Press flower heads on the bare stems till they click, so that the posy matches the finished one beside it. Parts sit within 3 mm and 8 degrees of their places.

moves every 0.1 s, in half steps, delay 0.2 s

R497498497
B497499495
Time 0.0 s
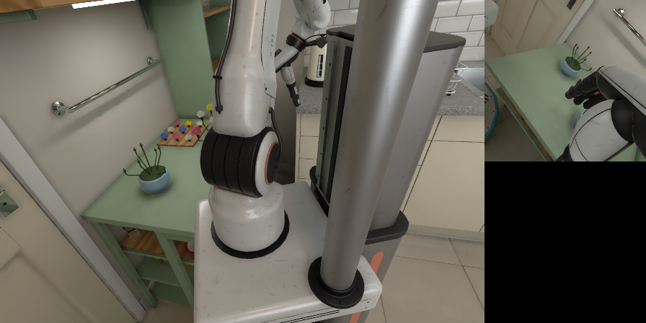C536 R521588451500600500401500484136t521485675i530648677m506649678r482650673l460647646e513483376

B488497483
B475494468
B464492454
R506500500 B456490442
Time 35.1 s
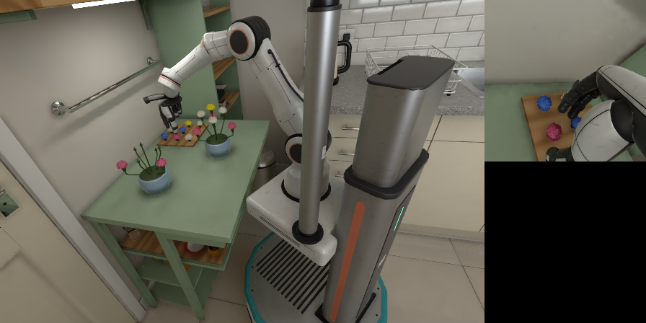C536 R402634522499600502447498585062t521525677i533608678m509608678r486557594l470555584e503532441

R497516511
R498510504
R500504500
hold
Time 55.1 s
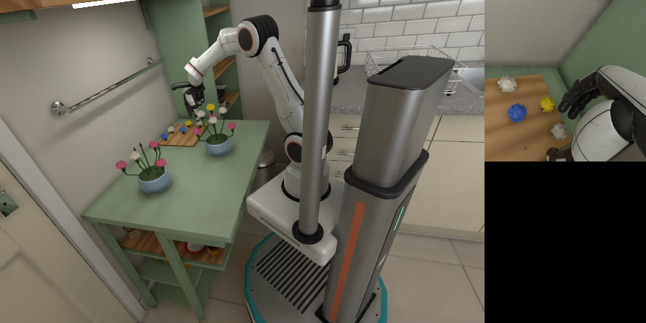C536 R426633552499600502456498590063t521524677i534609678m509609678r486557594l470556584e509534452

R501514516
R501508507
R501504501
hold
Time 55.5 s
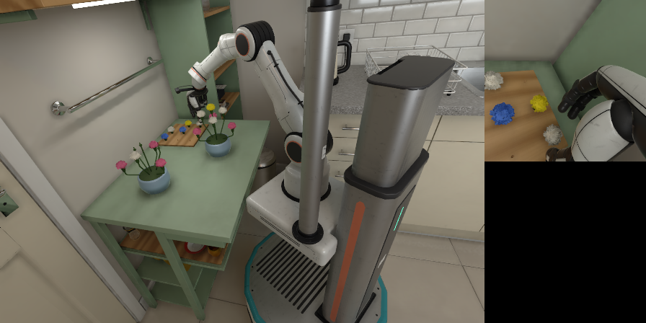C536 R427638558499600502456498590063t521524677i534609678m509609678r486557594l470556584e508536455

hold
hold
hold
R503514500t500503500i500497500m500498500
R504530499t500505500i500495500m500496500
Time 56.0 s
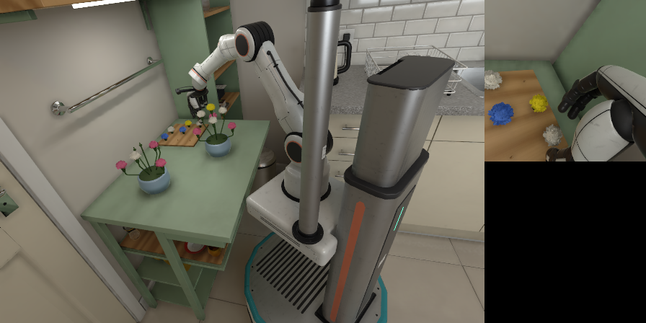C536 R427639558499600503457497590063t521524677i534609678m509609678r486557594l470556584e508536455

R504532499t500505500i500495500m500496500
R501520499t500505500i500495500m500496500
R501512499t500504500i500495500m500496500
R501506499t500504500i500495500m500496500
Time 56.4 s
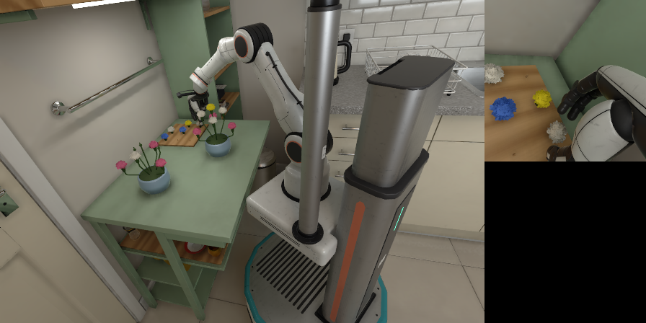C536 R427644558499600503456497590054t521529677i534603678m509605678r486557594l470556584e507538457

R501500499t500504500i500495500m500496500
Rt500504500i500495500m500496500
Rt500504500i500495500m500496500
Rt500505500i500495500m500496500
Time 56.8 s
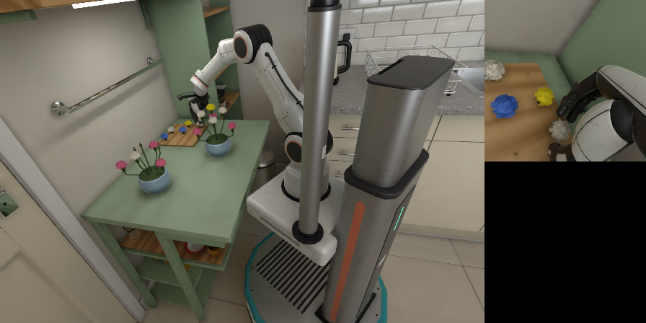C536 R427646558499600503457497590043t521534677i534597678m509599678r486557594l470556584e506538457

Rt500505500i500495500m500496500
Rt500505500i500495500m500496500
Rt500499500i500501500m500496501
Rm500496500
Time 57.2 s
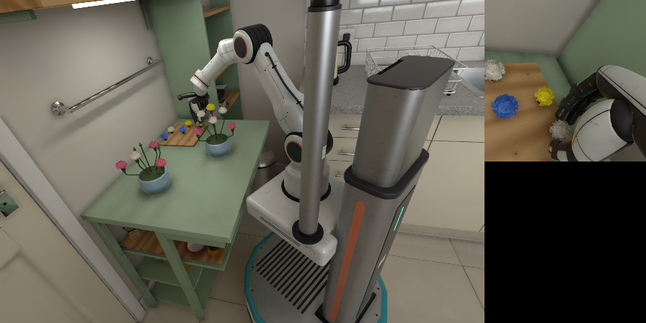C536 R427646558499600503457497590033t521538677i534592678m509594678r486557594l470556584e506538457

Rt500507498i499496499m500499499
Rt501517496i499490498m500495497r500501497l500500497
Rt501518496i499490498m500494497r500500496l501500496
Rt502519495i499489497m500492497r500500496
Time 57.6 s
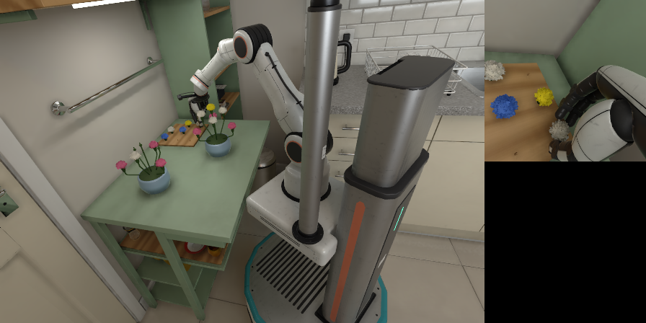C536 R427646558499600503457497590032t521539677i534592678m509592678r486557593l470556584e506538457

Rt502520495i498489497m500491497r500500496l501501496
Rr500500496
R503496500r500501496l501501497
R503486500r500501496l500501497
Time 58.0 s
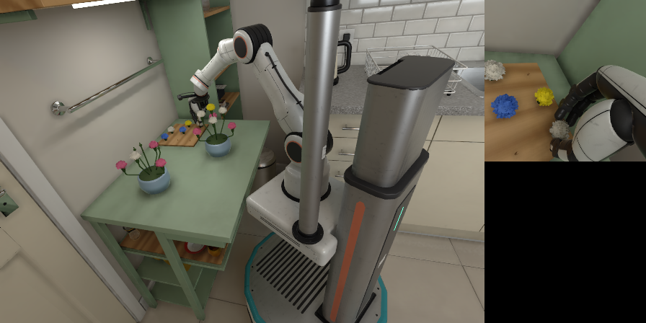C536 R427646558499600503457497590029t521540676i534591678m509591677r486557588l470556579e506538457

R500474497
R498460483r499501496l500501497
R494452467
R489446447500498500500m500492497r499501497l500501497
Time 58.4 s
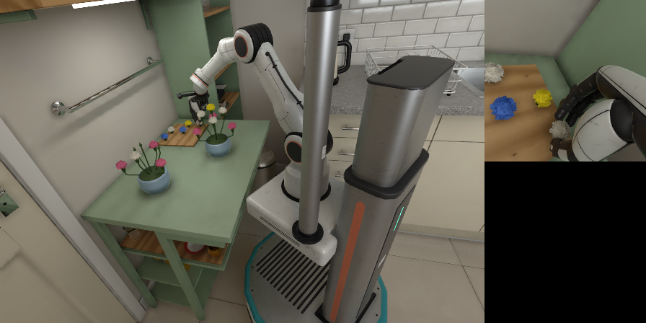C536 R427642557499600503457497590029t521540677i534591678m509591677r486558584l470558576e508536455

R488448429t503522494i498487496m499491497r500502498
R488446416500496500500t503525493i498486496m499490496l500501499
R485446407499494499500t503528491i498485495m499488495r500502499
R484450403499492499500
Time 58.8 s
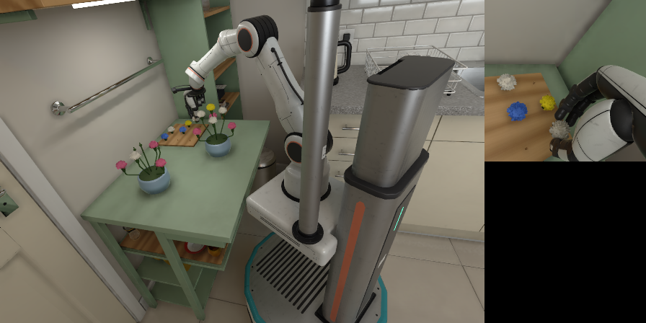C536 R425631545498600503456496590029t521541677i534591678m509591677r486560580l469559572e512529444

R482454402499492499500m500489496
R484458400497494500500
R484460400496494498500
R483460399497492500500
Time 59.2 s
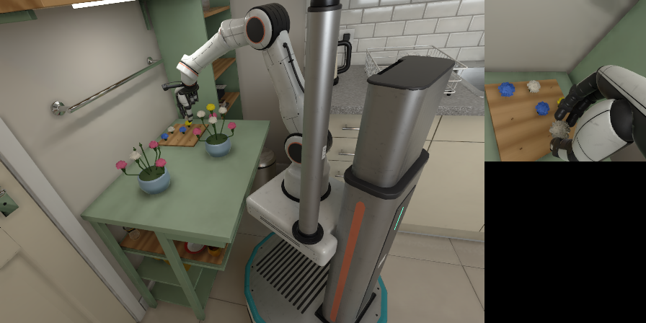C536 R421621524498600504451496587028t521541676i534590678m509591677r486561579l469559572e519523432

R483460396497490500500
R484462398497492497500
R483464396497492497500
R484468398497492500500
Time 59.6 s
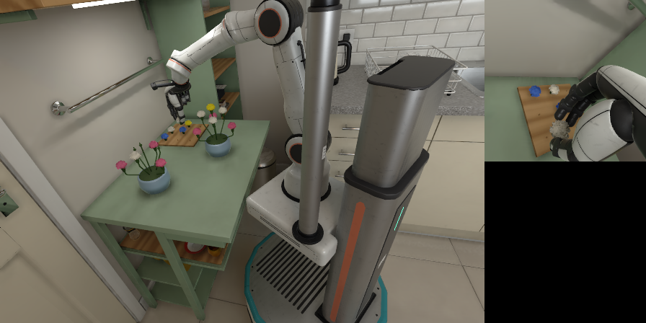C536 R417612502498600504447496584028t521541676i534590678m509591677r486561579l469559572e526520423

R485468396497492500500
R486470393497494500500
R484474395497494500500t504527492i497484495
R487480400496494498500
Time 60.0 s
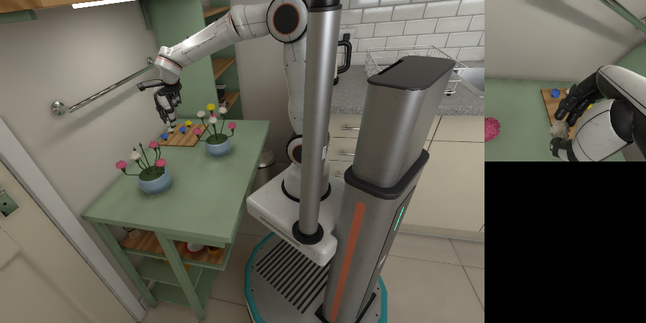C536 R414605480498600504442496582028t521541676i534590678m509591677r486561579l469559572e532518417

R489486406
R492490418499498499500
R494496429
R496502446497498500500
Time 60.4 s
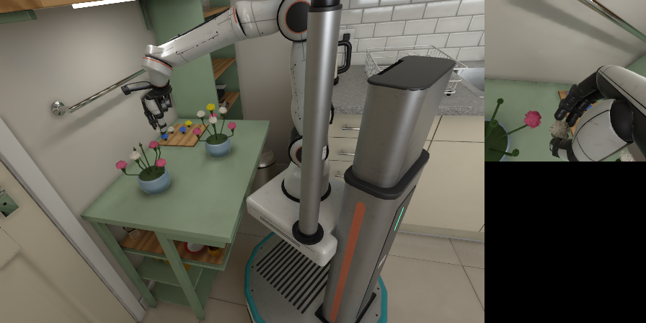C536 R411601459498600503440496580029t521541677i534590678m509591677r486561579l469559572e535518415

R499504460
R499502476
R501500486500500500500
hold
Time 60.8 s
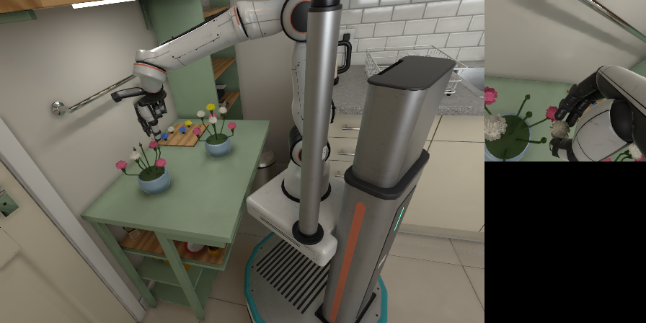C536 R410602448498600503440496580029t521541677i534590678m509591677r486561579l469559572e536518414

hold
R501498501499500501500
hold
R503498500
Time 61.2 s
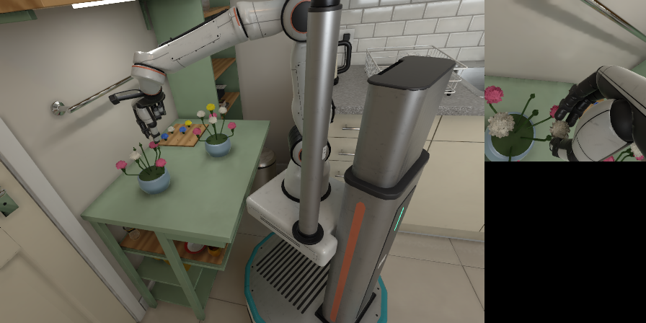C536 R410602447498600504440496580029t521541677i534590678m509591677r486561579l469559572e536518414

R503500500
R504504502
R506508503497500500500
R503510503
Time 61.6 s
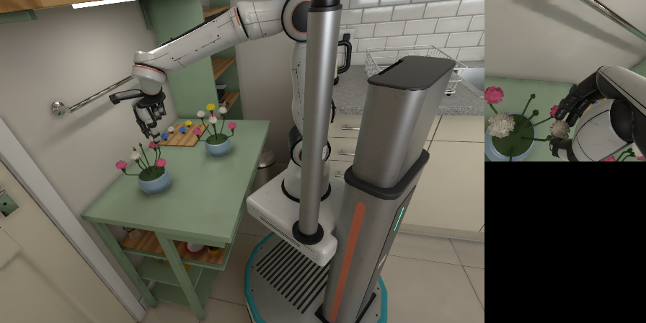C536 R410602447498600503440496580029t521541677i534590678m509591677r486561579l469559572e536518414

R501514501
R503516500
R503518500
R503518500
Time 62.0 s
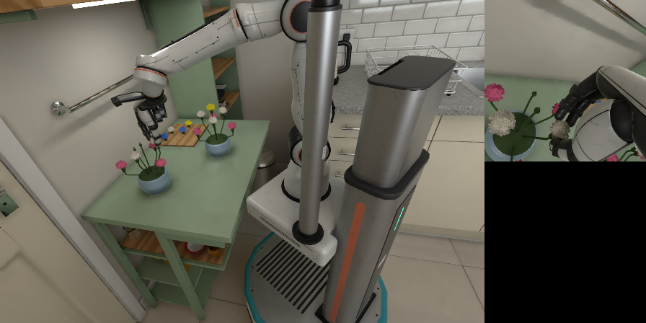C536 R410606447498600502440497580029t521541677i534590678m509591677r486561579l469559572e535518414

R503518500
R503522500
R503526500
R501516501t503528491i498486496
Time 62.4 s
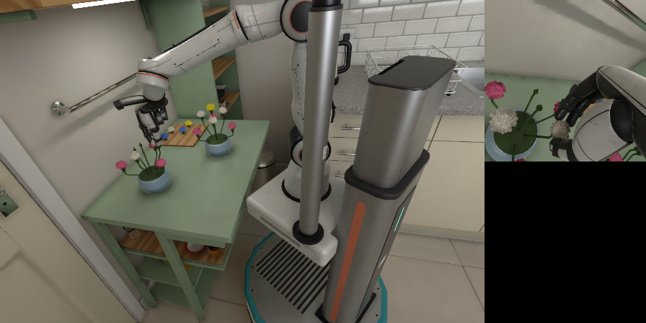C536 R410607447497600502440496580029t521541677i534590678m509591677r486561579l469559572e535518414

R501506501
R501498501
R501492501
hold
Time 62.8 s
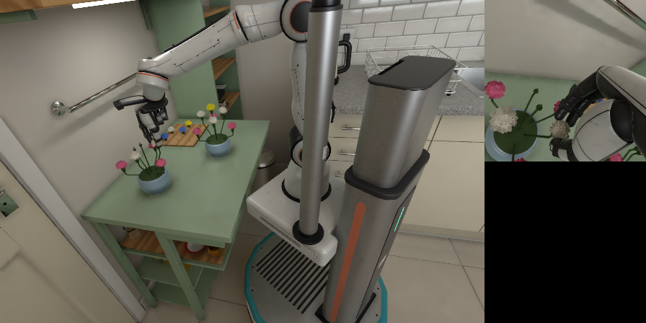C536 R410607447498600502440497580028t521541676i534590678m509591677r486561579l469559572e535518414

Rt502525493i498487496m500490496
Rt503528491i497485495m500489495
hold
Rt502521494i498489497m500492497
Rt501507498i500496499m500497499
Rt500499500i500501500m500501500
R503486500t500499500i500501500m500501500
R501476501t500499500i500502500m500502500
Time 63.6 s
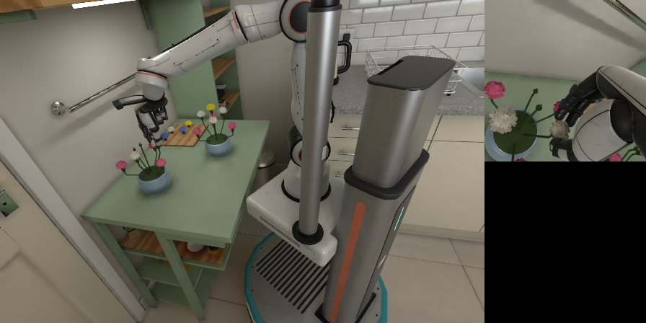C536 R410607447498600502440497580030t521540677i534591678m509592678r486561579l469559572e535518414

R501464513t500498500i500504500m500503500r500500501l500500501
R500456527t500493500i500509500m500509500r500496504l500499502
R498458551500502500500t500488500i500513500m500513500r500497508l501497507
R494470573500504500500t500488500i500512500m500512500r500499506l501498504
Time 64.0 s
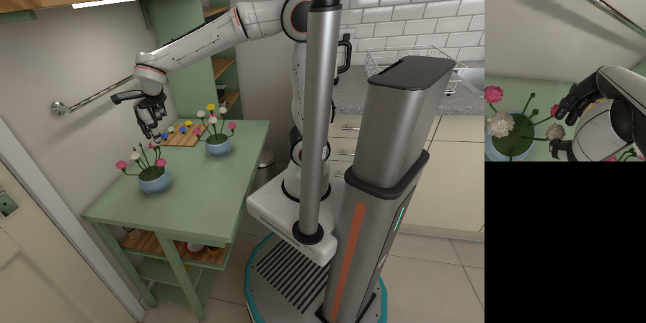C536 R410601449498600502440497580035t521538677i534594678m509595677r486560580l469559573e536518414

R492494592500506500500r500500504l501498507
R491516602500508500500r500500503l501499506
R489530603501510501500r500500503
R489536600501512501500r500500503
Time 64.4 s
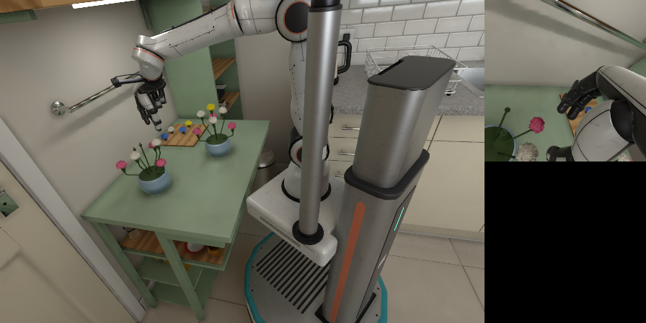C536 R408596465498600502442498582061t521525677i534608678m509608678r486558588l469556580e530518417

R489538597503512500500r500500503l500500501
R488540596503512500500r500500503
R487540594504512502500
R486542597503512503500
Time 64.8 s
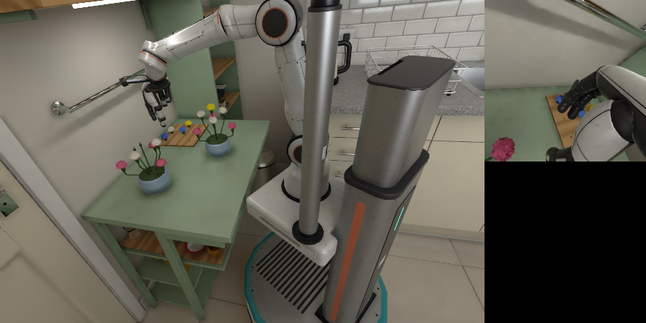C536 R405604487499600501449499586062t521525677i534608678m509608678r486558592l470556584e519521423

R487542594501510501500r500499501
R484544594503510500500
R482544593504512502500
R482544593504512502500
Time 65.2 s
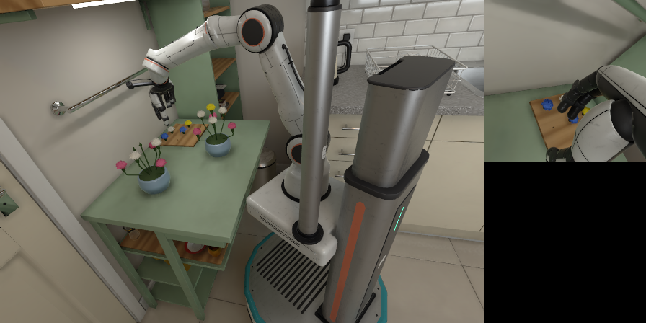C536 R401613508499600501456499590062t521525677i534608678m509608678r486557594l469556584e507527433

R481546591504510502500
R480546590503508503500
R480546584
R479544574503504500500
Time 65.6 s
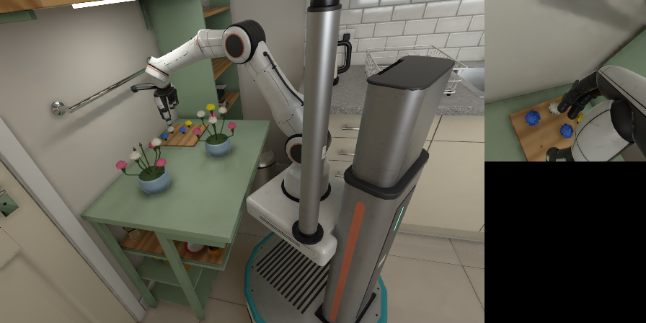C536 R396624528500600502463498593062t521525677i534608678m509608678r486557594l469556584e496537444

R479542560
R478538547
R485532533503500503500
R486526521
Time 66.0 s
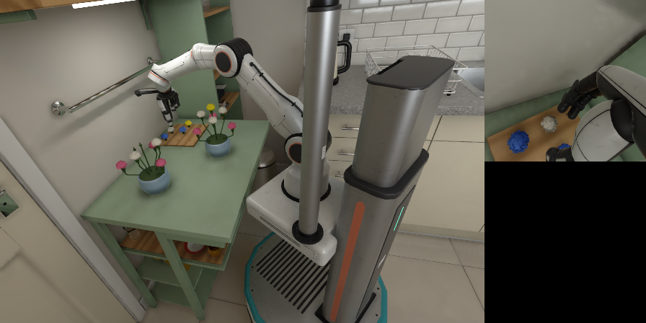C536 R392633543501600502465499594062t521525677i534608678m509608678r486557594l469556584e488549454

R490516510
R493510504
hold
hold
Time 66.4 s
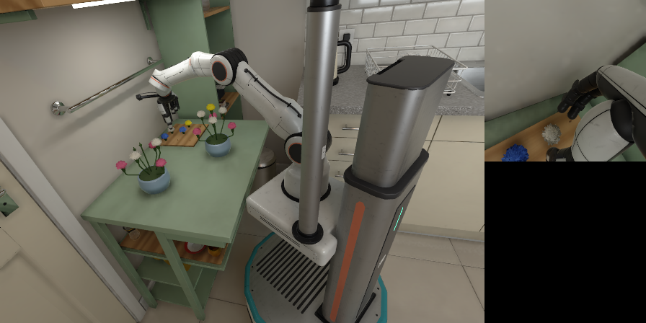C536 R389638548500600502465498594062t521525677i534608678m509608678r486557594l469556584e486554456

hold
R503514500t500505500i499494500m500496500
R504530499
R504532499t500505500i500494500m500496500
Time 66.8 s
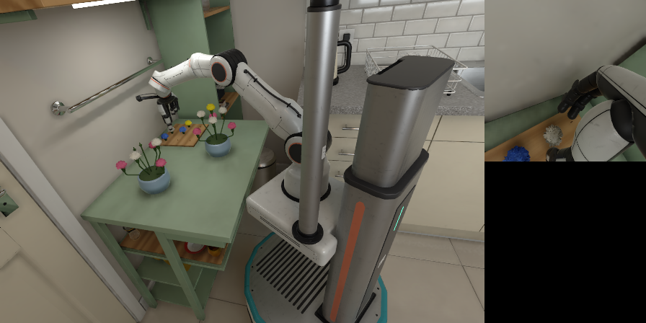C536 R388639548499600503465497594062t521525677i534608678m509608678r486557594l469556584e486554456

R503520500t500504500i500494500m500496500
R503510500t500504500i500494500m500496500
R501504499t500504500i500494500m500496501
R501500499t500504500i500494500m500496501
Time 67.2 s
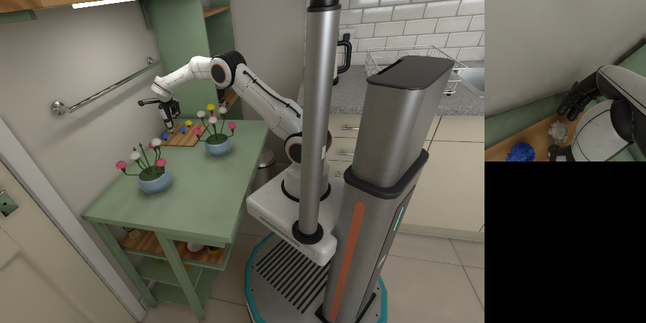C536 R389645548499600503465497594048t521531677i534599678m509602677r486557594l469556584e485555457

Rt500504500i500494500m500495500
Rt500504500i500494500m500494500
Rt500505500i500497500m500494500
Rt500500499i500499500m500495500
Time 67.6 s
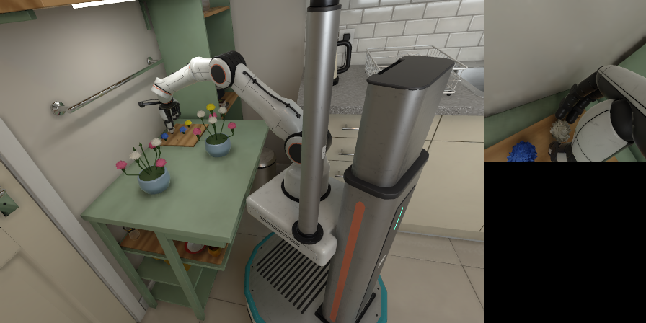C536 R389646548499600503465497594037t521536677i534592679m509597678r486557594l469556584e485555457

Rm500494499
Rt501507499i499494499m500497499r500500499
Rt501518496i499489497m500494497r500501496l501500497
Rt502522495i498488496m499493496r500500496l501501496
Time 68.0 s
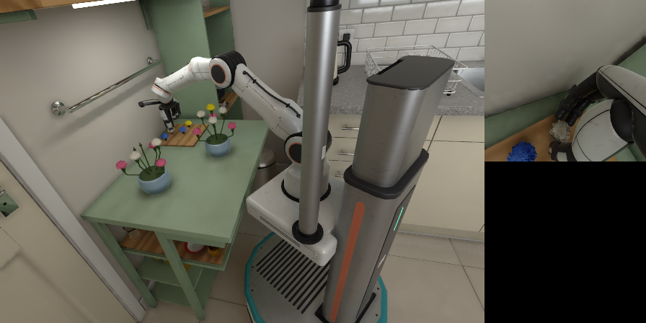C536 R389646548499600503465497594034t521536676i534591679m509591678r486557594l469556584e485555457

Rm499492497r500500496
Rt502521495r500500496l501501496
Rt502522495r500500496
Rm500492497r499501496l500501497
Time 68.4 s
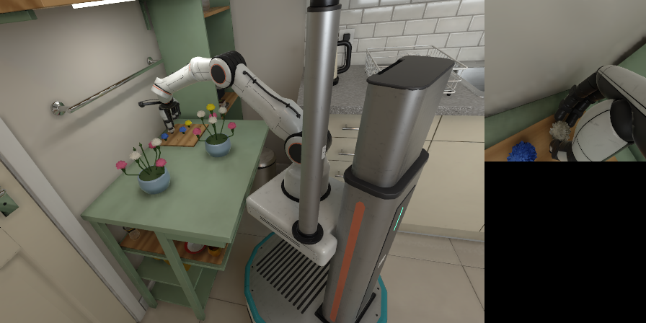C536 R388646548499600503465497594030t521538676i534589678m508590677r486557589l470557580e485555457

Rt502523494i499488497r499501496l500501497
R503496500m500491497r500501496l500501497
R503486500t502524493i498487496r500501496l500501497
R503474497m500490496l500501497
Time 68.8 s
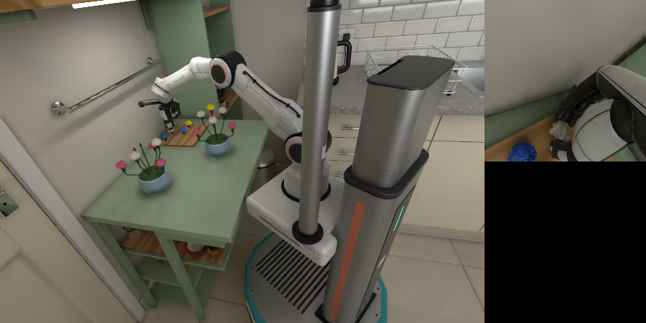C536 R389646548499600503465497594030t521538676i534589678m509591678r486558584l470558576e485555457

R502460482t502525493i497486496r499502498
R504454463
R509448445t502526493r499502499
R515446431t502527492i498485495m499489496r500502499
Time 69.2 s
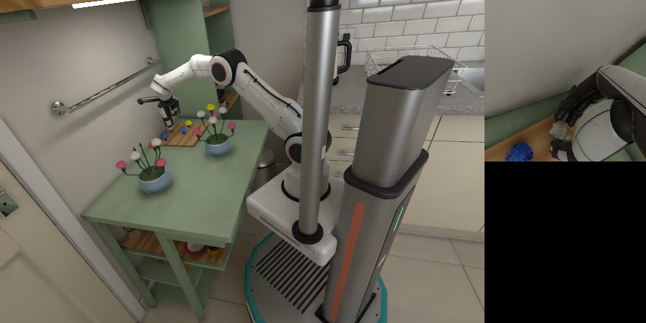C536 R389640545499600503465497594030t521539676i534589679m509591678r486559580l469559573e487550454

R519444417t503528492
R519446409
R518448404
R515450401
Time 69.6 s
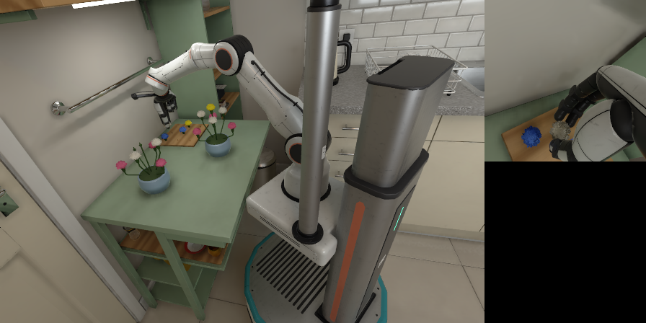C536 R392628529498600504465496594029t521539676i534589679m508591678r486561580l469559572e495538443

R512454401
R508456400
R505458400
R501460398
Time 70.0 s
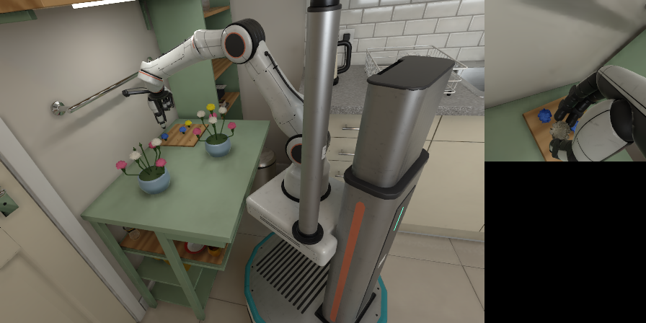C536 R394618508498600504466496594029t521539676i534589679m508591678r486561580l469559572e503529432

R497462397
R493464395
R487466395
R484470398
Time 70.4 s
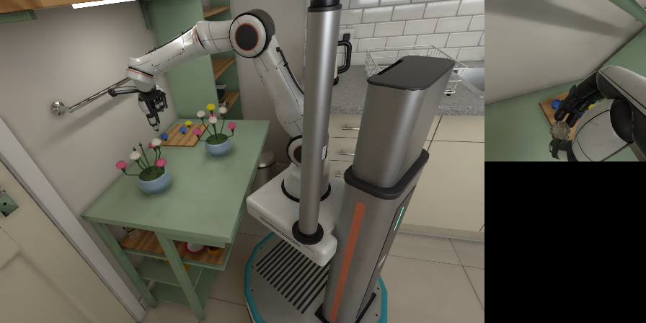C536 R394610486498600504466496594029t521539676i534589679m508591678r486561580l469559572e508525423

R482472402
R481478409
R479484421496498498500
R480490437494498497500
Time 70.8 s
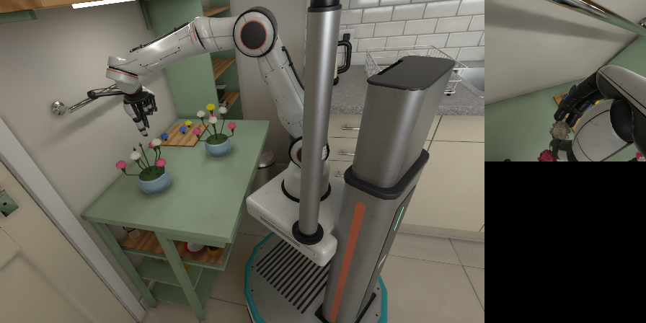C536 R390603464498600504466496594029t521539676i534589679m508591678r486561580l469559572e508525417

R482494451494500497500
R486496464494500497500
R491498478
R498500489496500498500
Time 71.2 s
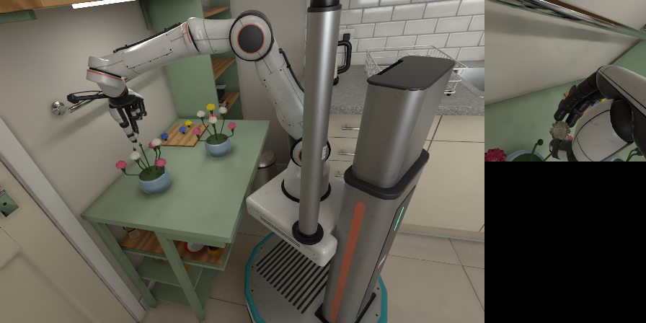C536 R386602451500600501466499594029t521539676i534589679m508591678r486561580l469559572e504526415

R500500494
R501498499497500500500
hold
hold
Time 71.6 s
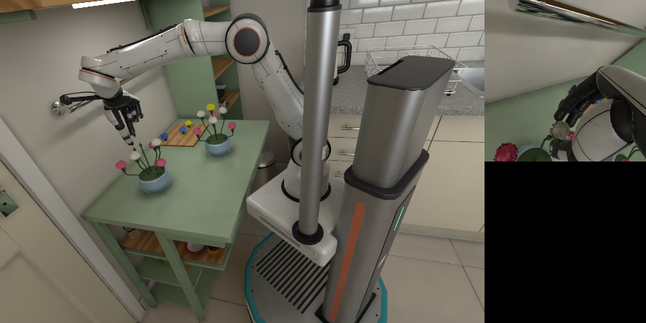C536 R385602449501600499466501594029t521539676i534589679m508591678r486561580l469559572e503527415

R504502502
R504506502499500501500
R504512502
R504514499
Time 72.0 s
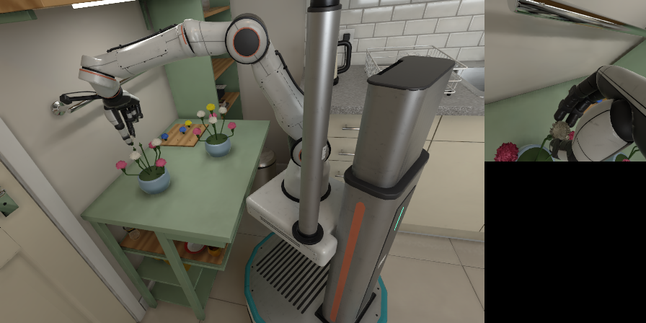C536 R385602449501600499465502594029t521539676i534589679m508591678r486561580l469559572e503527415

R503516500
R503514500
R503518500
R503520500
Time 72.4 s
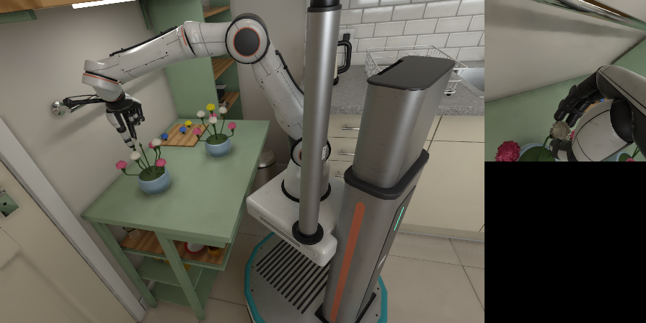C536 R385606449501600498465502594029t521539676i534589678m508590678r486561580l469559572e503527415

R503522500
R503524500
R503514500
R503504500
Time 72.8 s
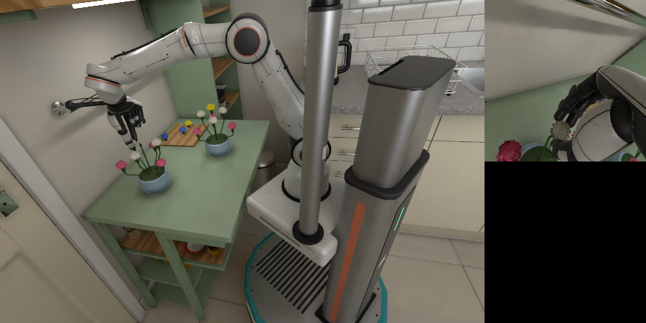C536 R385607449500600498465502594029t521539676i534589678m508590677r486561580l469559572e503527415

R501498501
R501492501m500488495
R503490500
hold
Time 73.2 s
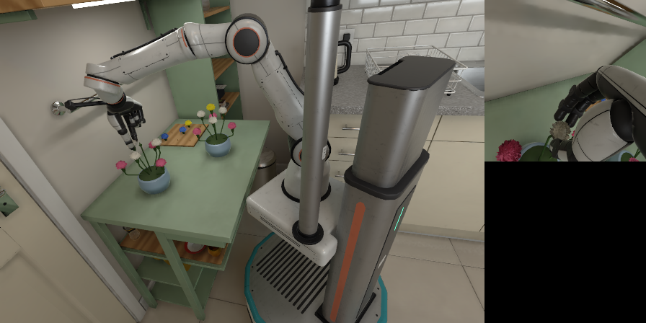C536 R385607449501600498466503594029t521539676i534589678m508590678r486561580l469559572e503527415

hold
R501494501t501514497i499493498m500494498
Rt499500500i499500500m500499500
R503484500t500499500i500501500m500501500
R504474502t500499500i500502500m500502500
R511466512t501498500i500503500m500503500
